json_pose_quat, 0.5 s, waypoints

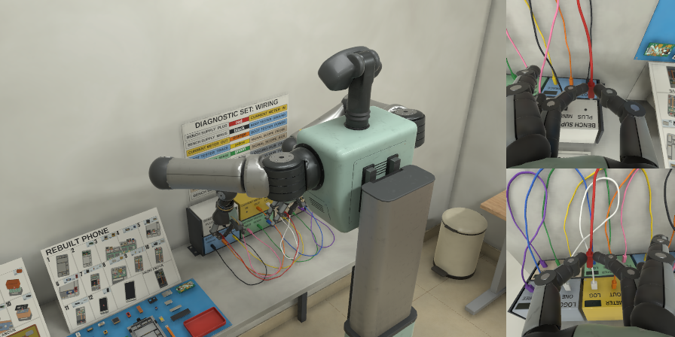R 468 -87 162, 17 -2 -98, 2 100 -1, 7, tips 0 -14 144, 23 89 140, 0 10 146, -23 80 144. L 495 197 167, 22 0 -97, 1 100 0, 6, tips 0 13 145, 23 -77 145, 0 -10 146, -23 -78 145. Base. Camera -790 902 1299, 72 -48 -50, -56 -83 -3
{"right": {"position": [0.468, -0.087, 0.162], "rotation": [0.087, 0.008, 0.996, -0.007], "gripper": 0.007, "thumb": [0.000, -0.014, 0.144], "index": [0.023, 0.089, 0.140], "middle": [0.000, 0.010, 0.146], "ring": [-0.023, 0.080, 0.144]}, "left": {"position": [0.495, 0.197, 0.167], "rotation": [0.113, 0.004, 0.994, -0.001], "gripper": 0.006, "thumb": [0.000, 0.013, 0.145], "index": [0.023, -0.077, 0.145], "middle": [0.000, -0.010, 0.146], "ring": [-0.023, -0.078, 0.145]}, "base": [0.000, 0.000, 0.000]}

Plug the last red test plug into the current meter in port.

{"right": {"position": [0.475, -0.077, 0.164], "rotation": [0.090, -0.007, 0.996, -0.003], "gripper": 0.000, "thumb": [0.000, -0.010, 0.142], "index": [0.023, 0.090, 0.139], "middle": [0.000, 0.003, 0.143]}, "left": {"position": [0.550, 0.192, 0.151], "rotation": [0.115, 0.055, 0.992, -0.004], "gripper": 0.000, "thumb": [0.000, 0.008, 0.143], "index": [0.023, -0.078, 0.145], "middle": [0.000, -0.002, 0.144]}}
